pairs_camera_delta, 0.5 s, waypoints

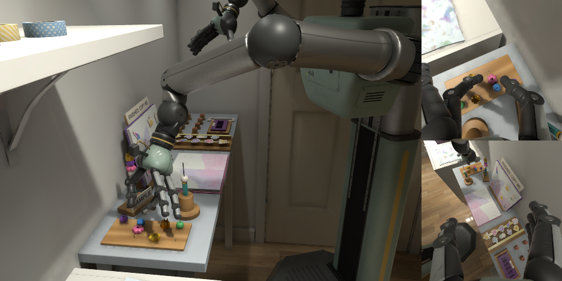R 4 -304 1162, -40 89 -22, -85 -27 45, 126, tips 0 -75 145, 23 74 147, 0 74 147, -23 74 147. L -171 152 812, -33 93 -14, -80 -20 57, 30, tips 0 25 145, 23 -102 129, 0 -24 146, -23 -102 129. Camera 519, -2 -93 -37

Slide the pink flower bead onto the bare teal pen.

R: position x=+0 y=+0 z=+0 rotation rx=+0.0 ry=-0.1 rz=+0.0 | L: position x=-6 y=+32 z=+8 rotation rx=-0.3 ry=-8.1 rz=-2.9 grip=+4 thumb thumb_x=+0 thumb_y=+1 thumb_z=+0 index index_x=+0 index_y=+0 index_z=+0 middle middle_x=+0 middle_y=-2 middle_z=+0 ring ring_x=+0 ring_y=+0 ring_z=+0
